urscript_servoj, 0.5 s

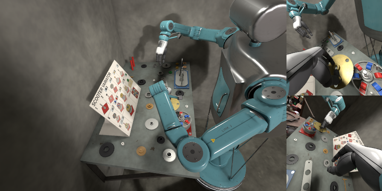R joints 68 60 -42 110 97 -80 -21, 459 -241 223, 0 0 -100, 42 91 0, 10, tips 15 29 125, 15 65 126, 6 43 74. L joints 78 37 -72 109 97 -68 -21, 397 53 144, -13 0 -99, -1 100 0, 11, tips 17 -28 107, 18 -63 109, 7 -45 64. Torso joints 308. Base. Camera 373 621 757, 20 -70 -69, -98 -17 -12
servoj([1.1791, 1.0452, -0.7309, 1.9149, 1.6916, -1.4041, -0.3671]) # right
rq_move(229) # right
set_thumb([0.015, 0.029, 0.125]) # right
set_index([0.015, 0.065, 0.126]) # right
set_middle([0.006, 0.043, 0.074]) # right
servoj([1.3583, 0.6538, -1.2562, 1.9088, 1.6979, -1.1935, -0.3631]) # left
rq_move(226) # left
set_thumb([0.017, -0.028, 0.107]) # left
set_index([0.018, -0.063, 0.109]) # left
set_middle([0.007, -0.045, 0.064]) # left
set_torso([0.308])
set_base([0.000, 0.000, 0.0000])

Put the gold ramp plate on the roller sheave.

servoj([1.1786, 1.0446, -0.7320, 1.9134, 1.6902, -1.4042, -0.3685]) # right
set_thumb([0.015, 0.030, 0.125]) # right
set_index([0.015, 0.064, 0.126]) # right
servoj([1.2681, 0.8797, -1.2779, 2.1860, 1.6585, -1.1153, -0.3266]) # left
rq_move(255) # left
set_thumb([0.018, -0.036, 0.103]) # left
set_index([0.019, -0.054, 0.104]) # left
set_base([0.000, 0.000, 0.0002])
